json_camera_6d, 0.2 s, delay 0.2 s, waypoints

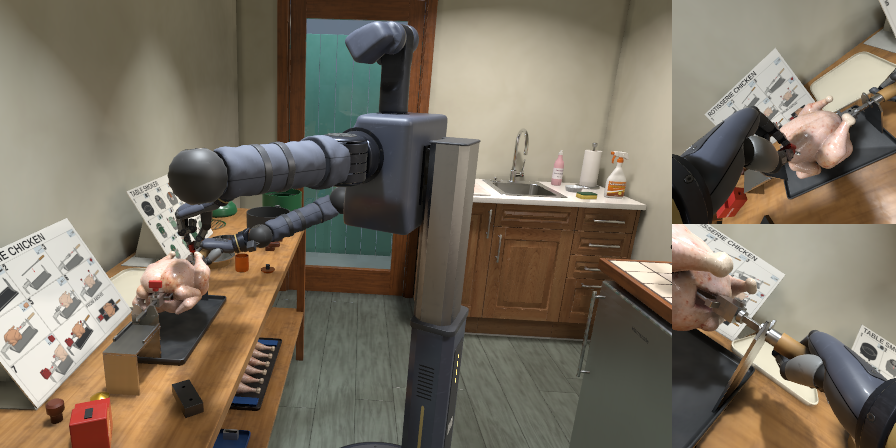R -427 138 1434, -59 81 1, -78 -57 -26, 0, tips 43 77 90, 19 38 69, 5 36 68, -10 34 62, -21 32 59. L -349 46 1160, -14 95 29, 99 15 -1, 0, tips 15 -39 124, 16 -55 125, 6 -46 63, -10 -42 56, -22 -42 51. Base. Camera 613, 4 -96 -27
{"right": {"position": [-0.427, 0.138, 1.434], "rotation": [0.206, 0.161, -0.965, -0.782, -0.566, -0.262], "gripper": 0.000, "thumb": [0.043, 0.077, 0.090], "index": [0.019, 0.038, 0.069], "middle": [0.005, 0.036, 0.068], "ring": [-0.010, 0.034, 0.062], "little": [-0.021, 0.032, 0.059]}, "left": {"position": [-0.349, 0.046, 1.160], "rotation": [0.053, -0.286, 0.957, 0.989, 0.146, -0.011], "gripper": 0.000, "thumb": [0.015, -0.039, 0.124], "index": [0.016, -0.055, 0.125], "middle": [0.006, -0.046, 0.063], "ring": [-0.010, -0.042, 0.056], "little": [-0.022, -0.042, 0.051]}, "base": [0.000, 0.000, 0.000]}

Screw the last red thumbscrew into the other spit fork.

{"right": {"position": [-0.425, 0.136, 1.432], "rotation": [0.221, 0.115, -0.968, -0.784, -0.570, -0.247], "gripper": 0.000, "thumb": [0.040, 0.085, 0.080], "index": [0.020, 0.038, 0.061], "middle": [0.004, 0.040, 0.065], "ring": [-0.010, 0.037, 0.061], "little": [-0.019, 0.035, 0.056]}, "left": {"position": [-0.372, 0.021, 1.255], "rotation": [-0.252, -0.345, 0.904, 0.931, 0.170, 0.324], "gripper": 0.000, "thumb": [0.019, -0.067, 0.110], "index": [0.022, -0.026, 0.111], "middle": [0.006, -0.045, 0.064], "ring": [-0.010, -0.042, 0.056], "little": [-0.022, -0.042, 0.051]}, "base": [0.000, 0.000, 0.000]}
